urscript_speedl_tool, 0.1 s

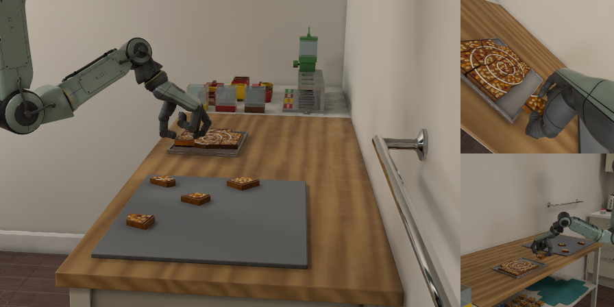R -114 466 1839, 1 100 0, 100 -1 4, 26, tips 22 26 129, 22 86 131, 8 54 76, -13 51 68. Base. Camera 513, 0 26 96, 100 -1 0

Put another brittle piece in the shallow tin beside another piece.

speedl(in_tool([0.138, -0.035, 0.021, 0.03, -0.03, 0.16]), a=5)
rq_move(232)
set_thumb([0.000, 0.000, 0.000])
set_index([0.000, 0.000, 0.000])
set_middle([0.000, 0.000, 0.000])
set_ring([0.000, 0.000, 0.000])
set_base([0.000, 0.000, 0.00])
